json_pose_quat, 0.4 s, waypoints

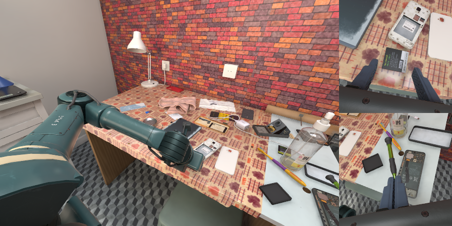R 452 -222 123, 58 39 -71, 55 -84 -1, 1. L 434 190 46, 58 3 -81, 5 -100 0, 66. Base. Head 35 30. Camera 103 52 455, 71 49 -51, 57 -82 0
{"right": {"position": [0.452, -0.222, 0.123], "rotation": [0.112, -0.887, -0.264, -0.362], "gripper": 0.001}, "left": {"position": [0.434, 0.190, 0.046], "rotation": [0.006, -0.952, -0.027, -0.306], "gripper": 0.066}, "base": [0.000, 0.000, 0.000], "head": [0.611, 0.532]}

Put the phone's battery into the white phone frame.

{"right": {"gripper": 0.000}, "left": {"position": [0.463, 0.191, 0.026], "rotation": [0.017, -0.953, -0.024, -0.301]}}
